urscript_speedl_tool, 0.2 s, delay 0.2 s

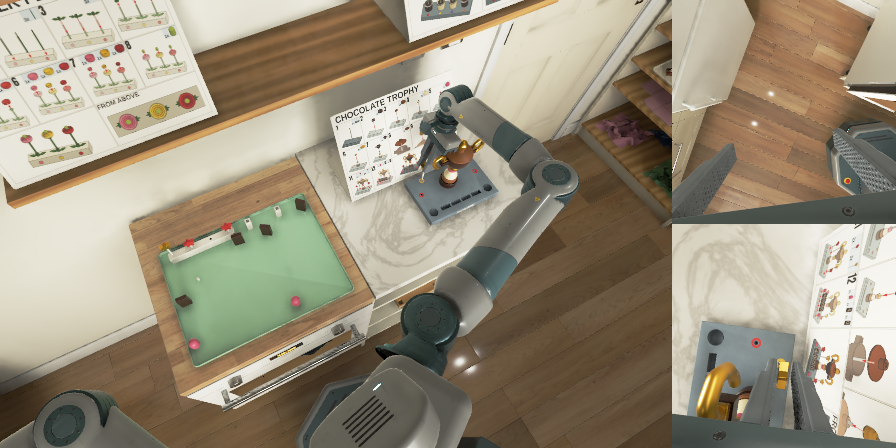R 264 1086 762, -16 98 -11, -44 3 90, 20. L -661 991 -234, 0 100 0, 52 0 85, 128. Base. Camera 2063, -1 89 46, 100 2 0

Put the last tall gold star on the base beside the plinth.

speedl(in_tool([0.179, -0.010, 0.012, 0.00, 0.00, 0.00]), a=5) # right
rq_move(216) # right
speedl(in_tool([0.000, 0.000, 0.000, 0.00, 0.00, 0.00]), a=5) # left
rq_move(0) # left
set_base([0.000, 0.000, 0.00])
